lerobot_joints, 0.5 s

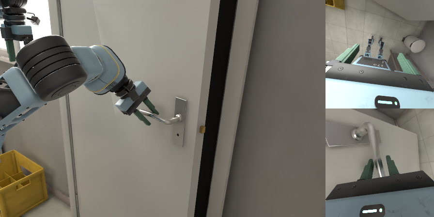R joints -5 134 25 106 -97 64 -27, 555 -438 1159, 50 -41 -76, -79 15 -60, 36. L joints 158 10 -91 81 -45 103 -104, 366 0 1315, 0 0 -100, 0 -100 0, 110. Torso joints 451. Camera -89 -909 1501, 78 51 -36, 57 -82 5
{"right_j1.pos": -5.2, "right_j2.pos": 134.0, "right_j3.pos": 25.3, "right_j4.pos": 106.0, "right_j5.pos": -96.6, "right_j6.pos": 64.1, "right_j7.pos": -26.5, "right_grip.pos": 33, "left_j1.pos": 158.3, "left_j2.pos": 10.1, "left_j3.pos": -90.5, "left_j4.pos": 81.1, "left_j5.pos": -44.6, "left_j6.pos": 103.4, "left_j7.pos": -103.5, "left_grip.pos": 100, "t1.pos": 450.7}

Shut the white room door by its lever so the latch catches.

{"right_j1.pos": -5.7, "right_j2.pos": 134.1, "right_j3.pos": 25.3, "right_j4.pos": 105.7, "right_j5.pos": -96.9, "right_j6.pos": 63.8, "right_j7.pos": -26.4, "right_grip.pos": 0, "left_j1.pos": 158.3, "left_j2.pos": 10.1, "left_j3.pos": -90.6, "left_j4.pos": 81.1, "left_j5.pos": -44.6, "left_j6.pos": 103.4, "left_j7.pos": -103.5, "left_grip.pos": 100, "t1.pos": 450.7}
